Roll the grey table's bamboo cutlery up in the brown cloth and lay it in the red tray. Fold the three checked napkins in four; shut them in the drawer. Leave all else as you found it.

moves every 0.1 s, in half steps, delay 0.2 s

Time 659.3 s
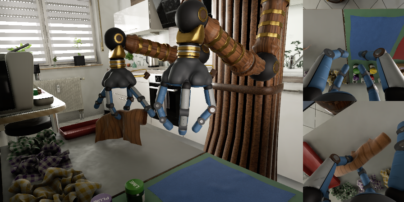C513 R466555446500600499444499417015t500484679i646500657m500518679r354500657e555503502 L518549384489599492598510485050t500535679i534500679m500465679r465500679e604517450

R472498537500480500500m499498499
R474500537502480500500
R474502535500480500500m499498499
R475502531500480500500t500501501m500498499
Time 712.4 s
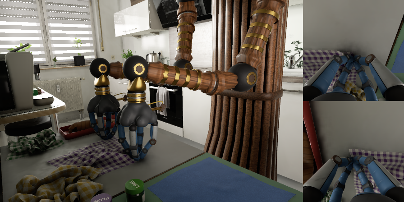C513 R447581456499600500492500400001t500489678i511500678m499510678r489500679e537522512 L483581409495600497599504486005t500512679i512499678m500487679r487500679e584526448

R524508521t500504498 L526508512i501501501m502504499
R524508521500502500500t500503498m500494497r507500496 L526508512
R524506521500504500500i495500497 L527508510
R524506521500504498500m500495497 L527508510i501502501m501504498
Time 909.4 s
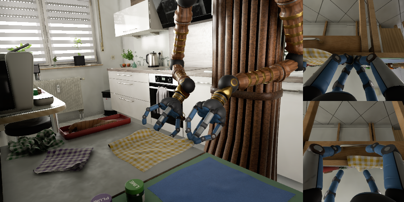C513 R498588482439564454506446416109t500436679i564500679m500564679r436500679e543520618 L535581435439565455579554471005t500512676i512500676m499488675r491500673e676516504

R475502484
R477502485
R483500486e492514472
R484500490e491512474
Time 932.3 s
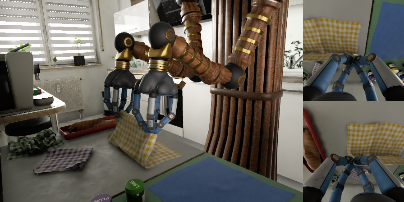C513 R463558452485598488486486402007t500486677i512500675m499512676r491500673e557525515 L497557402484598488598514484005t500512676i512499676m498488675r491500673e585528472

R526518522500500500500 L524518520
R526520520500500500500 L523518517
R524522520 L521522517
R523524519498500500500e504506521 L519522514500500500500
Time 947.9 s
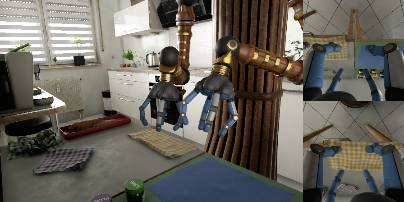C513 R504572458479596485487482403104t500438679i562500679m500562679r438500679e540534569 L540563417464589473593532480103t500562679i562500679m500438679r438500679e667524441

R502496549489500514500e455482568 L497516532494500509500
R504498548489500514500 L499516533494500509500
R505500546488500516500 L501518533494500507500
R505502544488500516500 L504518531494500507500
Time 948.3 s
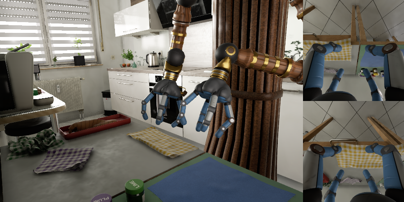C513 R504570467469592478489473404104t500438679i562500679m500562679r438500679e530531584 L540565423459586469591536480104t500562679i562500679m500438679r438500679e671523441

R508504540488500516500 L506518528494500509500
R509508535486500517500 L509520526491502512500
R509514533486498519500 L510522529491502514500
R511522533486498519500e479478532 L512524529491500514500
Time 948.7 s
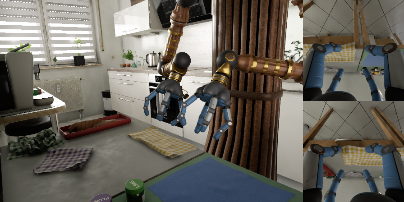C513 R506571476456584468494461408104t500438679i562500679m500562679r438500679e521523603 L540569430452580464588542477104t500562679i562500679m500438679r438500679e677520440

R511528527486500519500e483484521 L510526522489500514500
R508530518486500519500 L507530516489500514500
R504536511489500514500 L504536511491500512500
R501544506494500509500 L503544507494502509500e502498498
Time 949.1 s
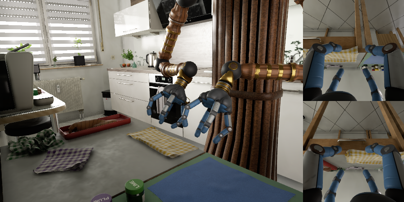C513 R507575481445574460500452412104t500438679i562500679m500562679r438500679e517518610 L542574434445573459584548474104t500562679i562500679m500438679r438500679e682517441

R500548502494500507500 L502548502494502507500e498500498
R500546500494498507500 L500546500494500507500e495504505
R494534499497500505500 L495534497497500505500
R487520493497500503500 L489520496497500503500
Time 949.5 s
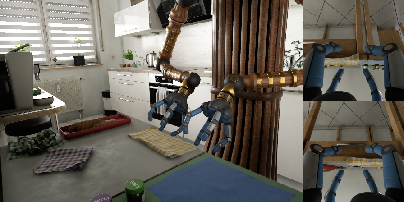C513 R507585481439566455505447415104t500438679i562500679m500562679r438500679e518518611 L542584434440566455580553471104t500562679i562500679m500438679r438500679e684516443

R477510485 L478510487
R468506479e499510477 L466504478
R464502478e497512475 L465502474
R466500478e501512476 L468500477
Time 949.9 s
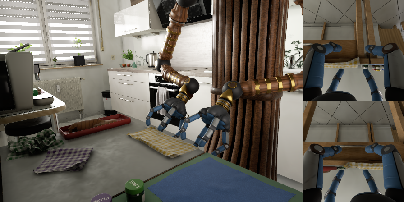C513 R502588478438564455505446416104t500438679i562500679m500562679r438500679e518519609 L537587430439564454579554470104t500562679i562500679m500438679r438500679e680519444

R472500480e503512476 L473500482
R477502485e503510476 L477500485
R482502490 L482500490
R487500493 L487500493
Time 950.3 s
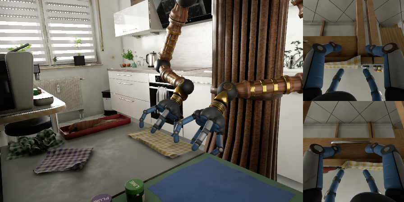C513 R496588473438565455505446416104t500438679i562500679m500562679r438500679e518520606 L531587426439564454579554470104t500562679i562500679m500438679r438500679e676521444

L494502499
hold
hold
R500496502t500502500i498500500m500498500r502500500 L501498504t500498500i498500500m500502500r502500500
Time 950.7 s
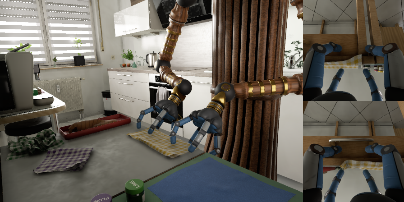C513 R493588472439565455505446416104t500438679i562500679m500562679r438500679e518521605 L528587424439564454579554470104t500562679i562500679m500438679r438500679e674522444

R500492502t500503500i496500500m500496500r504500500 L501494504t500497500i495500500m500505500r505500500
R501492504t500502500i498500500m500498500r502500500 L501494504t500498500i498500500m500502500r502500500
R503492505t500505500i495500500m500495500r505500500 L503494505t500495500i495500500m500505500r505500500
R505494507t500505500i495500500r505500500 L507494508i496500500m500504500r505500500
R509498508t500505500i495500500m500495500 L509496508t500495500i495500500m500505500
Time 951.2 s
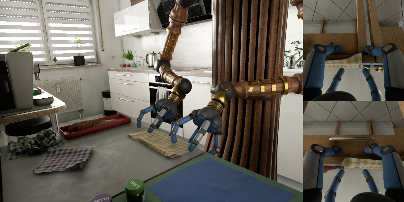C513 R493586472439565455505446416100t500440679i560500679m500559679r441500679e518520606 L528586424439564454579554470098t500559679i559500679m500441679r441500679e674522444

R510498508t500505500i495500500m500495500r505500500 L510498508t500496500i495500500m500505500r505500500
R510498508t500503499i495500499m500496499r504500499 L512498511i496500499m500505499r504500499
R510498510t500507499i489500498m500490498r510500498 L510498510t500493499i490500498m500510498r510500498
R510496508t500504500i496500500m500497500r503500500 L509498508t500492498i488500497m500512497r512500497
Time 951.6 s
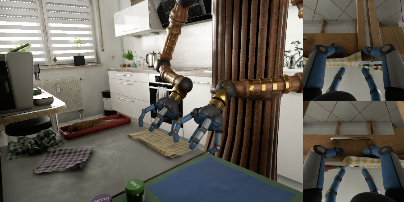C513 R495585473438565455506446416087t500447679i553500679m500553679r447500679e518520607 L530585426439564454579554470086t500553679i553500679m500447679r447500679e676521444

R509496508t500503501i497500501m500497501r503500501 L509496508t500489497i485500496m500515496r515500496
R507496508t500503501i498500501m500498501r502500501 L507494508t500499501i501500502m500499502r499500502
R505496507t500504501i496500501m500497501r504500501 L505494507t500500502i506499503m500497503r497500503
R505496505t500505500i495500500m500496500r504500500e496504489 L505496507t500501501i502500502m500498502r498500502e498500489
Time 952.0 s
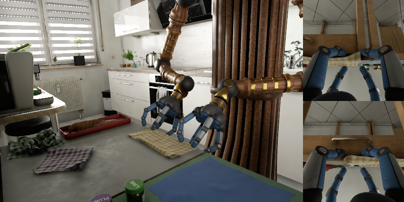C513 R497584474439565455505446416077t500452679i548500679m500548678r452500678e518519608 L532584427439564454579554470062t500543676i540501675m500461675r461500675e677520444

R503496505t500505500i496500500m500496500r505500500 L505498505t500494498i490500497m500510497r509500497
R503498505t500504499i495500499m500496499r504500499 L503498505t500497500i496500500m500504500r503500500
R503500505t500507498i490500497m500490497r510500497 L503498505t500498501i498500501m500502501r502500501
R503500505t500505500i496500500m500496500r504500500 L503498505t500499501i500500502m500500502
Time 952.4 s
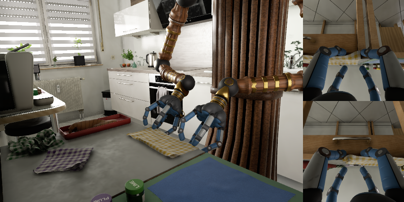C513 R498583475439565455505446416066t500458679i542500679m500544679r457500679e517519608 L533583428439564454579554470060t500542677i540500677m500462677r461500677e678520443

R503498505i497500501m500498501r502500501 L503498505t500497501i497500501m500503501r502500501
Rt500503501i498500502m500499502r501500502 L503500505t500496500i496500500m500504500r503500500
R503500505t500504501i496500501m500497501r503500501 L503500505t500496500i495500500m500504500r504500500
R503500505t500505500i495500500m500495500r505500500 L503498505t500495500i495500500m500505500r504500500
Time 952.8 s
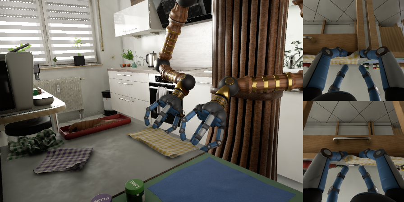C513 R499582475439565455505446416056t500463679i537500678m500539678r462500678e517519609 L533582428439564454579554470058t500540678i539500679m500462679r461500678e678519443

R503498505m500495500r505500500 L503498505i495500500r504500500
R503498505t500505500i495500500m500495500r505500500 L503500503t500496500i495500500m500505500r504500500
R503500505i496500500m500495500r505500500 L503500503t500495500i495500500m500504500r504500500
R503500503t500505500i494500500m500495500r506500500 L503498505i495500500m500505500r504500500
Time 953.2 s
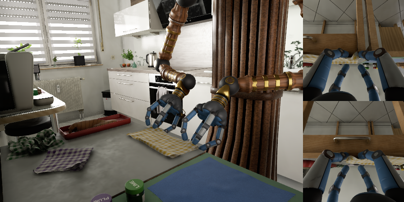C513 R499582476438565455505446416046t500468679i532500679m500534679r467500679e517519609 L534581429439564454579554470046t500534679i533500679m500468679r466500678e679519443

R505500503m500495500r506500500 L503498507t500496500i495500500m500505500r504500500
Rt500503498i496500498m500496498r504500498 L503500505t500495500i495500500m500505500r504500500
R503500505t500508497i489500495m500489495r510500495 L503500505i495500500m500504500r504500500
R503500505t500512495i484500492m500484492r515500492 L503500505t500495500i495500500m500505500r504500500
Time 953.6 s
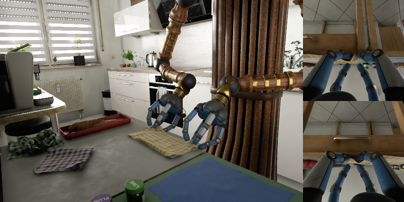C513 R500581476438565455505446416036t500474679i527500679m500529679r472500679e517519609 L535581429439564454579554470037t500529679i528500679m500473679r470500679e679519443

R503500505t500511495i485500492m500485493r514500493 L503500505t500495500i495500500m500504500r504500500
R503500505i490500495 L503500505t500495500i494500500m500506500r504500500
R503500505m500495498 L503500507t500495500r505500500
R503502505t500503499 L503502507t500495500i494500499m500506499r505500500
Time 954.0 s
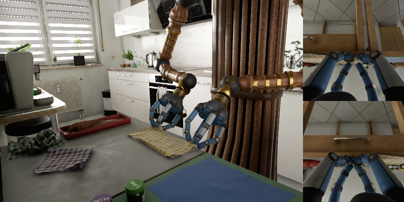C513 R500581477438565455506446416010t500485674i513500672m500514672r486500672e517519609 L535581429439564454579554470025t500523679i522500679m500478679r474500679e680519443

Rr503499499 L503502505t500495500r505500500
R503502505 Lt500495500i495500500m500505500r505500500
Ri495501498 L503502505t500496500r505500500
R503502505t500504498m501495498r504500499 Lt500495500i495500500m500505500r505500500
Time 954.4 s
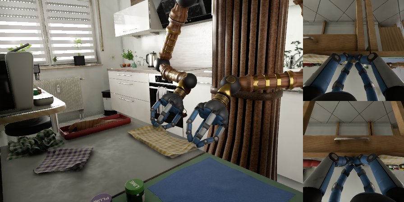C513 R501581477438565455506446416008t500486674i511499672m499513672r488501671e517518610 L536581430439564454579554470013t500517679i516500679m500484679r480500679e680518443

R503502505 L503502505t500495500i494500500m500506500r505500500
R503502505 Lt500494500i493500499m500507499r506500500
Ri494501497r505499498 Lt500493499i491500500m500509500r507500499
Rt500504498m501494497 L502502502t500492499i494500499m500508500r508500499
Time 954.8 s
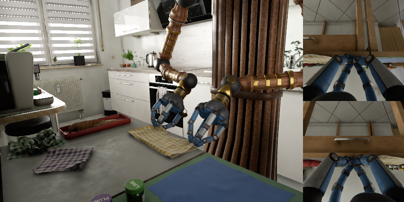C513 R501581478438565455505446416008t500486674i511499673m499513673r488501672e517518610 L536581430439564454579554470006t500512680i513500681m500487681r485500680e681518443

Lt500497498i495500496m500505496r510500499
Rt500505498 Lr511500499
L502500502t500492496i487500495m500512495r511499496
Lt500486494i480499492m500519492r516499489
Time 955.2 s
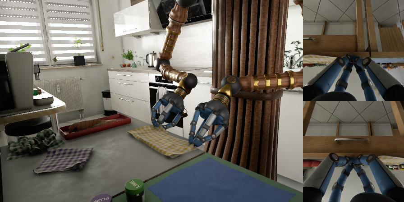C513 R502581478438565455505446416008t500486675i511498673m498513673r488500673e517518610 L536581430439564454579554470002t500510681i514500683m500487683r487501683e681518443

Ri493502496r506499497 Lt500482491i474499487m500526488r523500484
R500496502500500498500m502493497 L500496502t500482490i473499484m500527485r524500483
R498488502501500496500t500505497 L498488502502500498500i472500484m501528484
R496478499503500495500i493501497e497506487 L498478502505500495500
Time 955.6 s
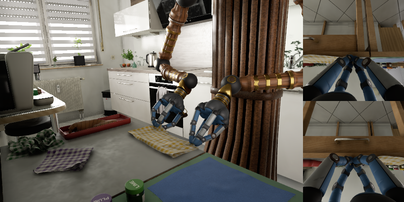C513 R502581478438565455505446416007t500486675i511499673m498513673r488501673e517518610 L537581430439564454579554470000t500508681i512500683m499489683r489499682e681518443

R494470499505500495500e495506483 L496472499506500493500
R493466496506500493500e500508482 L491466496506500493500
R489464494504500491500t500506497e504512480 L489462496506500491500
R488462491506500491500e505514477 L487462495506500491500
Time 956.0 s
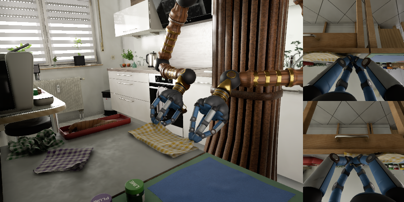C513 R501575477442569457503449414007t500486675i511498674m498513674r488501673e516518610 L536575429441568457581552472000t500508681i512501683m499489684r489499681e679519442

R483462492506500493500e506516471 L485462493506500493500
R482464490506500493500i492502496r507499497e509518467 L482464488504500493500
R480466488506502493500m502492496e512522462 L480464488504500491500
R479466485506502493500 L478464487506500491500
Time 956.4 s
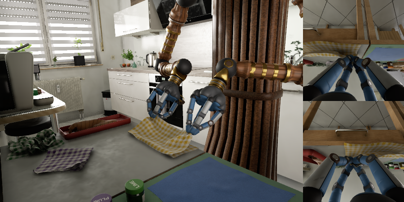C513 R498568475446574459500452412007t500486675i511498674m498513674r488501673e516519608 L533568428445573460583549474000t500507681i512500683m499489684r489499681e675521441

R477466485506500493500t500507497r507499496 L475466484506500493500
R475470484506500493500 L475470484506498493500
R475474484506500493500r508499496 L475472484504498491500
R475474482506500493500i491501495m502491495e538532437 L475474482504500491500
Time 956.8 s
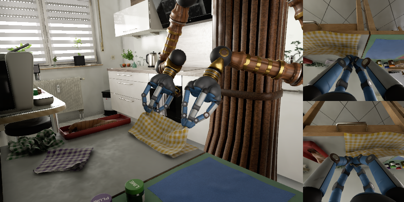C513 R493560471451579463497456410007t500486676i511498674m498513674r488501674e519522602 L528560424449578464586545476000t500507681i512500683m499489684r489499681e666525443

R473476482506502493500t500507496e554538428 L473478482506500491500
R471478482506502493500e554536419 L471478482506500493500
R469480481506500493500 L469478481506498493500
R470480479506500493500 L468480479504498491500
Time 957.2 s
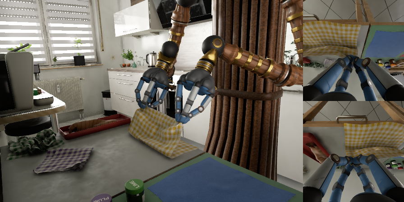C513 R487554466456584468494461408007t500487676i510498674m498513674r488501674e528530588 L522554419456584468589539478000t500507681i512500683m499489684r489499681e649531449

R468482479506500493500 L468480479504500491500
R467484481506502493500 L470484479506500491500
R469488481506502493500 L470486479506498493500
R473492482506500493500 L469490481504500493500
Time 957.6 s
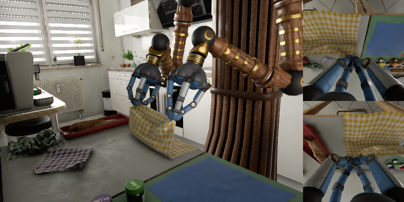C513 R479549461462588472492466406007t500487676i510498674m498513674r488501674e538534569 L515549414461588472592534480000t500507681i512500683m499489684r489499681e631535457

R473496482505500495500i491502495 L469492481504500491500
R470498479505502495500 L470496479504498491500
R468498479505502495500 L468498479504500493500
R466498476505502495500 L466498478506500493500
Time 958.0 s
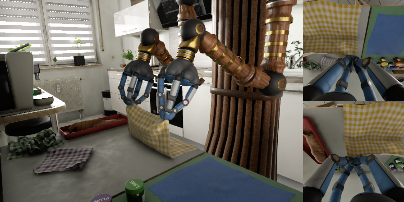C513 R474548457467591475490470405007t500487676i510498674m498513674r488501674e550535551 L509547410466591476594530481000t500507681i512500683m499489684r489499681e617535462

R464498476505500495500 L464498476506498493500e400480528
R464498476505500495500 L464498476504500493500e403476522
R464500476505502495500 L466500478504500493500e409472513
R466500478507502495500 L466498478504498493500
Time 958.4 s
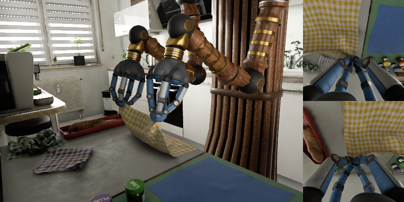C513 R466547451473594479489475404007t500487676i510498674m498513674r488501674e558529527 L501547404472594480595525483000t500507681i512500683m499489684r489499681e599532468

R468498479505500495500 L466498478504500493500
R471502482505500495500 L471504482504500493500
R475508484506500493500 L477510485504500493500
R482512490505500495500 L484510490504500493500
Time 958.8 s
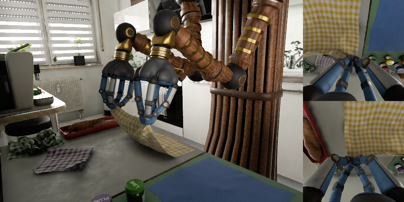C513 R459547446478596483487480403007t500487676i510498674m498513674r488501674e556522510 L493547398477596484597520484000t500507681i512500683m499489684r489499681e582527470

R489512494503502497500 L489510494
R494510499 L494508499500500498500
R498504502500500500500 L500504502
hold
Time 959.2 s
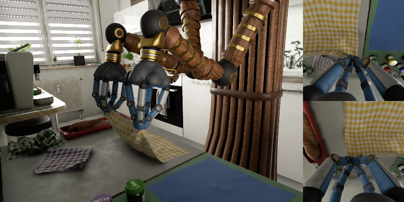C513 R454549442483598488486485402007t500487676i510498674m498513674r488501674e552518503 L489549395482598487598516484000t500507681i512500683m499489684r489499681e574523469

hold
hold
R505504507 L503504505
R508506510 L507506508
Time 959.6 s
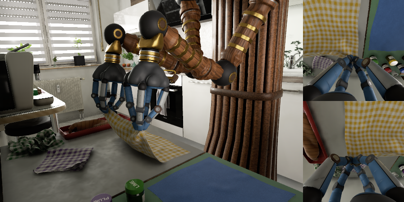C513 R454550442483598488486485402007t500487676i510498674m498513674r488501674e551518502 L489550395483598488598515484000t500507681i512500683m499489684r489499681e574523469

R511510515 L512510511
R514514519e502498498 L516514514
R518516522498498498500 L519516514
R520516521 L523518515
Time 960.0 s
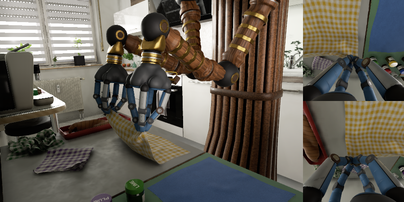C513 R455551444483598488486485402007t500487676i510498674m498513674r488501674e552519504 L491551396483598487598515484000t500507681i512500683m499489684r489499681e576524469

R520520523 L525518518
R522518521 L524518520
R522518521 L523518517
R522520521 L523518517
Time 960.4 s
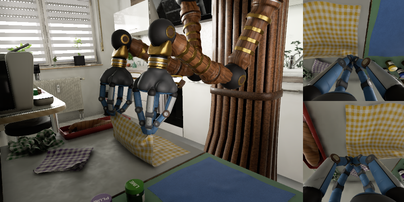C513 R460555449484598487487485402007t500487676i510498674m498513674r488501674e555523512 L496556400483598487598515484000t500507681i512500683m499489684r489499681e585528469

R522520521 L523518517
R523520519 L523518517
R521520519 L523518517
R520520521500500500500 L523520517
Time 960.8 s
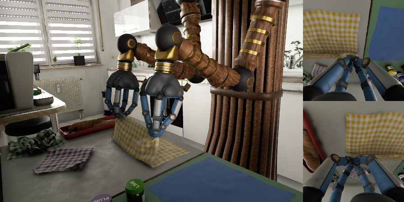C513 R464559452484598487487485402007t500487676i510498674m498513674r488501674e556526519 L501559403483598487598515484000t500507681i512500683m499489684r489499681e592530469

R522522521 L523520519
R522522521500500502500e506508522 L523520517500498502500
R521522519 L521522517
R521524517498500500500 L521522517
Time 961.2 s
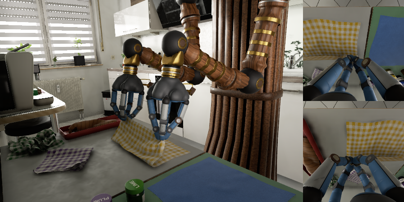C513 R469563456483598487487485402007t500487676i510498674m498513674r488501674e557530529 L505563406483598487598515484000t500507681i512500683m499489684r489499681e601532467

R521526519 L519522516
R520526521 L521524515
R520526521 L521524515
R521526519 L517524514m501528484
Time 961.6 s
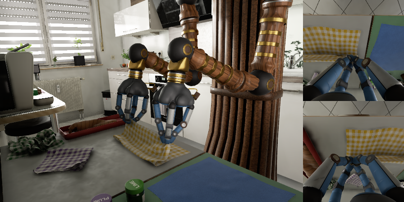C513 R473568459482597486487484402007t500487676i510498674m498513674r488501674e555533540 L510568409482597487598516485000t500507681i512500683m499489684r489499681e610534464

R519524518 L516522514
R515522515 L516520512
R512518513 L510516508
R508512510 L507512506
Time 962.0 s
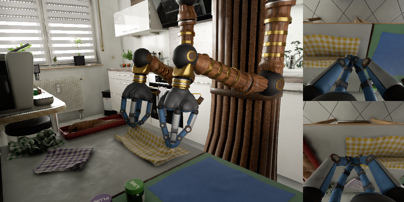C513 R477573462482597486487484402007t500487676i510498674m498513674r488501674e546535556 L514573412482597487598516485000t500507681i512500683m499489684r489499681e620535461

R507506508 L505506505
hold
hold
R501502506
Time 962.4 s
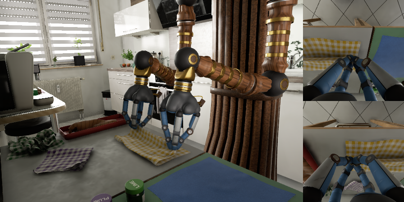C513 R478575462482597486487484402007t500487676i510498674m498513674r488501674e544535559 L515575413482598487598516485000t500507681i512500683m499489684r489499681e621535460

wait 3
R501502506
hold
hold
R508504512 L507500508498502500500
R515504517 L514502511
R517504518500502502500 L518504512
